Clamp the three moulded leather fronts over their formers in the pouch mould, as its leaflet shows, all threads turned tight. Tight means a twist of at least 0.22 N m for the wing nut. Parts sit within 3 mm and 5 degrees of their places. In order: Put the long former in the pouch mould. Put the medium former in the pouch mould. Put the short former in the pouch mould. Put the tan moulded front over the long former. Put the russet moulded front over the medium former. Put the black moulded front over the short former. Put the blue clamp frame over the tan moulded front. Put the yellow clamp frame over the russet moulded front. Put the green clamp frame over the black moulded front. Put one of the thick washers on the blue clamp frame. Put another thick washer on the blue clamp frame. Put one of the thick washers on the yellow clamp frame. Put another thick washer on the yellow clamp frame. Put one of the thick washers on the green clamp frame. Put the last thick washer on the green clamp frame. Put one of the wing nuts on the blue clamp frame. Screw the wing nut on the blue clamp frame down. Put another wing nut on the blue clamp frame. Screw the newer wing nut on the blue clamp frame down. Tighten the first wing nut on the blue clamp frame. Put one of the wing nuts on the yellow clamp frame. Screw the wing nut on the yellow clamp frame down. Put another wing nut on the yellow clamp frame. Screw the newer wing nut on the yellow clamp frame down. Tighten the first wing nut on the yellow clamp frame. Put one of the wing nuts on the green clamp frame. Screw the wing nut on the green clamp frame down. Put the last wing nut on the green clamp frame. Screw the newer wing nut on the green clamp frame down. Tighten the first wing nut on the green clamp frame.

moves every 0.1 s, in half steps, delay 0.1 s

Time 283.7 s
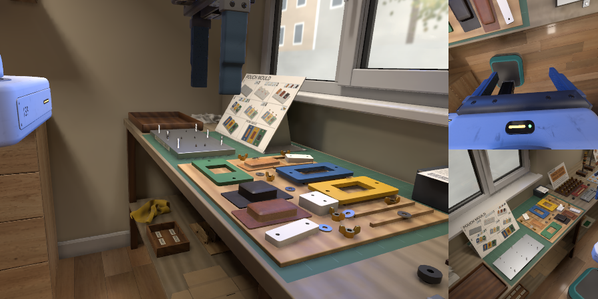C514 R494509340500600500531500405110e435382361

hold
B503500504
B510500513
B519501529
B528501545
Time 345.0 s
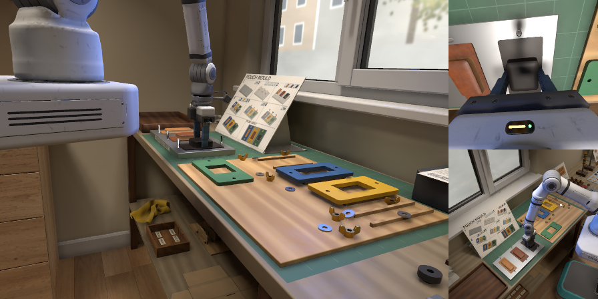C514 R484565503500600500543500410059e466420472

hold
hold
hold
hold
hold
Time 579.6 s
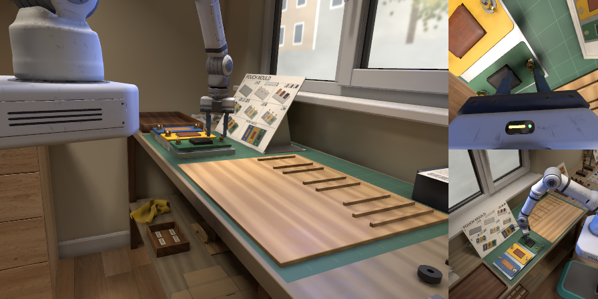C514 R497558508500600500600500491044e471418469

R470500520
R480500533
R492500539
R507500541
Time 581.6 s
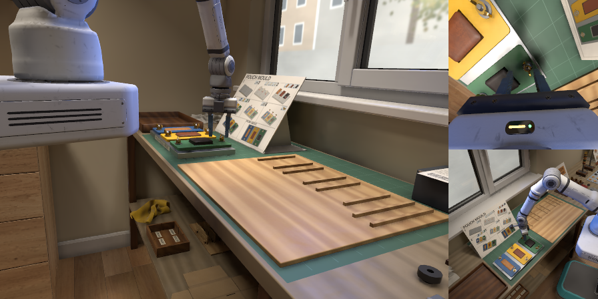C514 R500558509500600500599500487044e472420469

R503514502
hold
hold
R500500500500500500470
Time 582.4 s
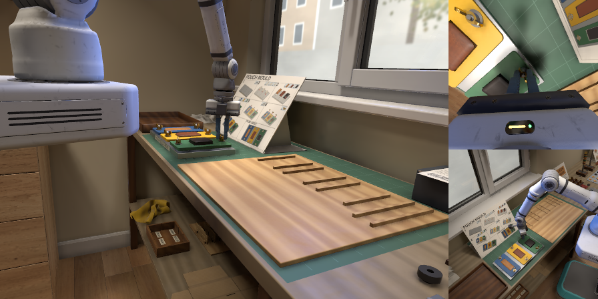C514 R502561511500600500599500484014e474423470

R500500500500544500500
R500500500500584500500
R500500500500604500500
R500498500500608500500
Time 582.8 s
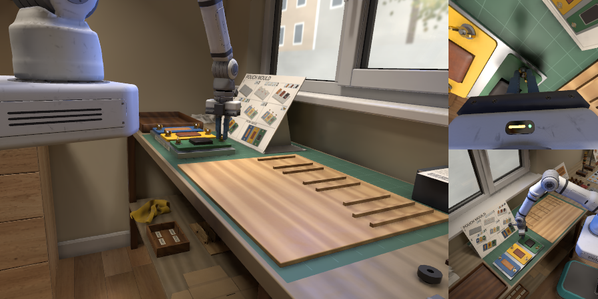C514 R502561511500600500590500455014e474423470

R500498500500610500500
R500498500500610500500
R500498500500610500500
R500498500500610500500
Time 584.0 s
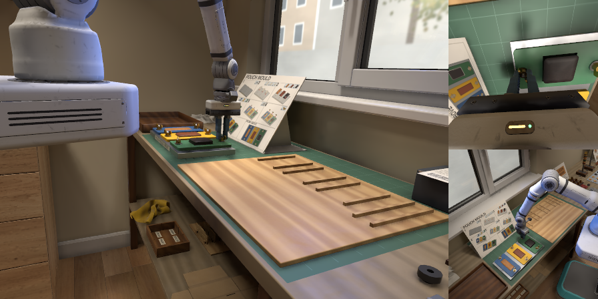C514 R502561511500600500406500467014e474423470

R500498500501510498500
hold
hold
hold
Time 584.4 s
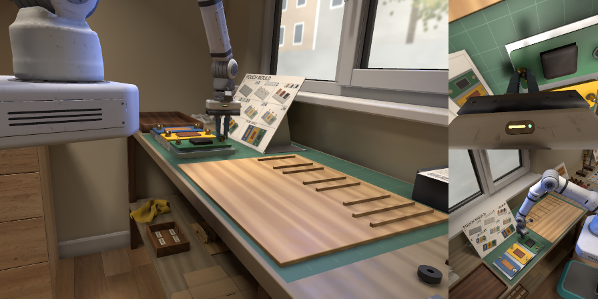C514 R502561511500600500403500477014e474423470

hold
R500498500500504500517
hold
hold
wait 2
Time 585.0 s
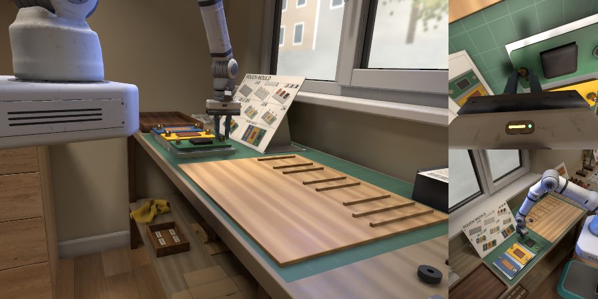C514 R502561511500600500402500479027e474423470

hold
hold
hold
R497476498500492500500
R494454495500480500500
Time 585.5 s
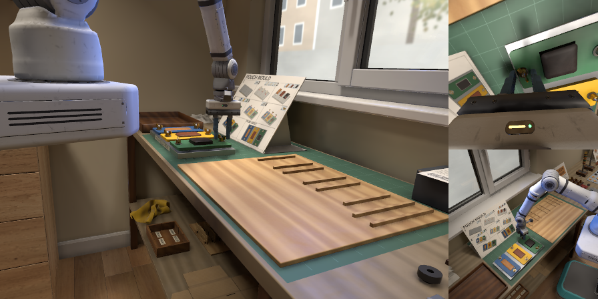C514 R502560511500600500402500479031e474423470

R485456493500458500500
R477474490500440500500
R474488488500432500500
R471492485500430500500
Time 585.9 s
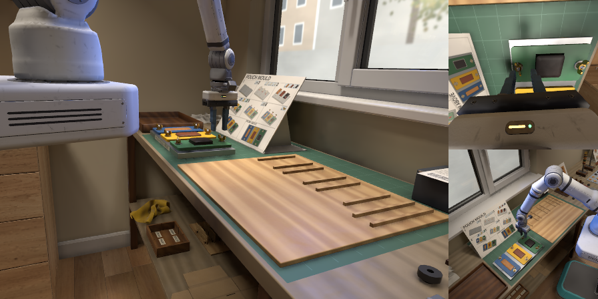C514 R498553510500600501415501448031e470416467

R468494486500430500500
R470494487500430500500
R468496486498430499500
R471498485500430500500
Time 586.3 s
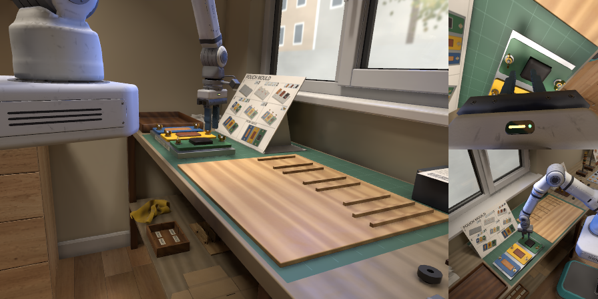C514 R492552506500600501451501413031e467413467

R470498487500430500500
R468498486499430502500
R468498486500430500500
R469500484500430500500
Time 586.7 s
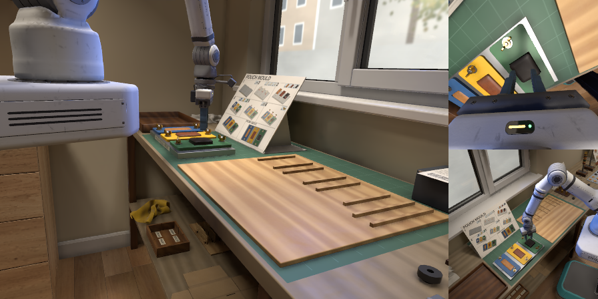C514 R486551504500600501494501400031e464410466

R471500485500430500500
R470500487500430500500
R468500486498430499500
R468500486498430499500
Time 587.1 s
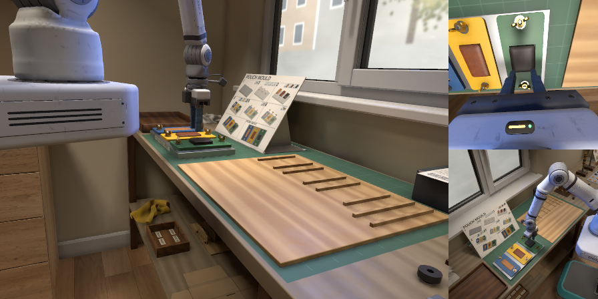C514 R479551501500600501550501413031e461408466

R468500486500430500500
R471500485499430502500
R471500485499430502500
R470502487500432500500
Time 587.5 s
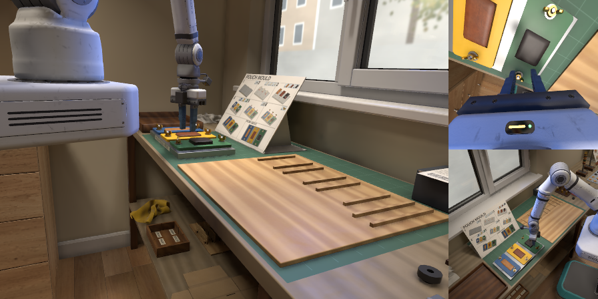C514 R473551497500600500586500449031e458406466

R468504486500442500500
R471508485500456500500
R482506491500476500500
hold
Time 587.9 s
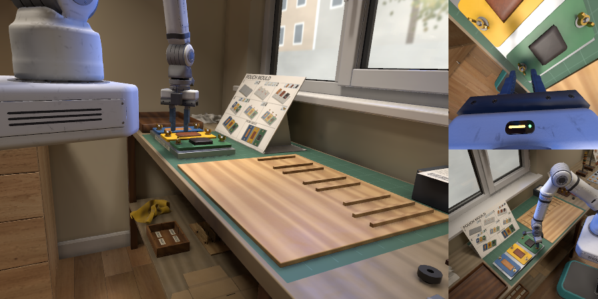C514 R467552495500600500599500484031e455406467

hold
hold
R500512500
R500526500
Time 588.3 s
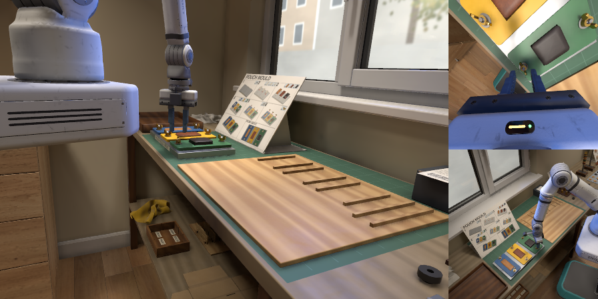C514 R466553495500600500599500486031e454406467

R500532500
R502528501
R500522500
R500516500
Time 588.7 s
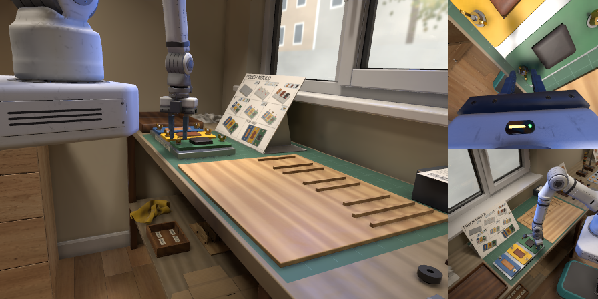C514 R466559495500600500599500485031e456410471

hold
R500502500
R500500500500500500468
hold
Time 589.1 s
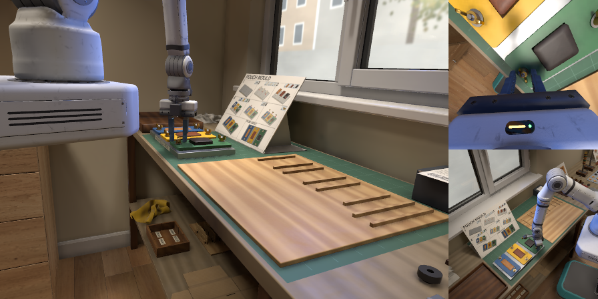C514 R466561495500600500599500485031e456412472

hold
hold
hold
hold
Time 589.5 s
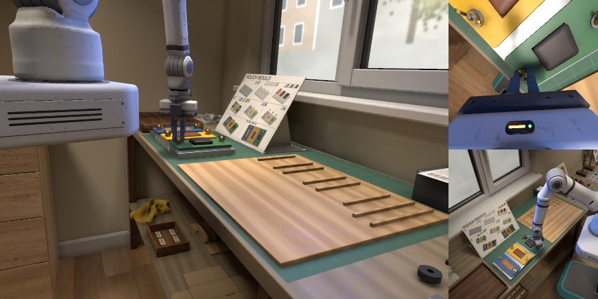C514 R466561495500600500599500485014e456412472

R500500500500508500500
R500500500500542500500
R500500500500580500500
R500500500500600500500
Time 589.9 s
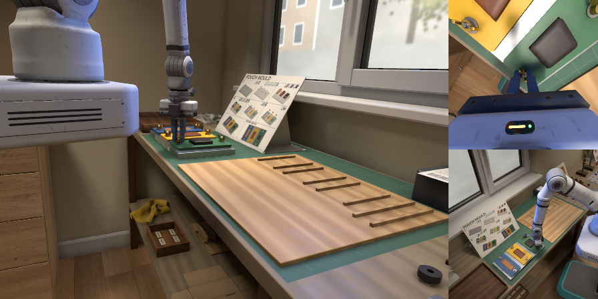C514 R466561495500600500594500466014e456412472

R500500500500602500500
R500498500500602500500
R500498500500604500500
R500498500500604500500
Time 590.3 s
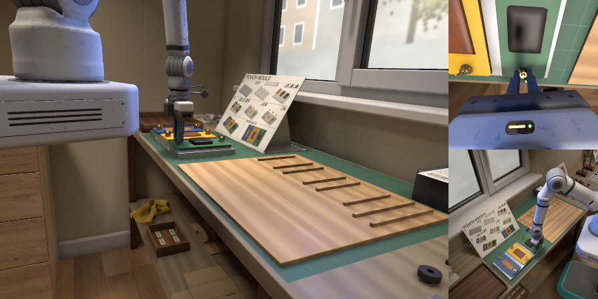C514 R466561495500600500547500412014e456412472

R500498500500604500500
R500498500500604500500
R500498500501606498500
R500498500501606498500
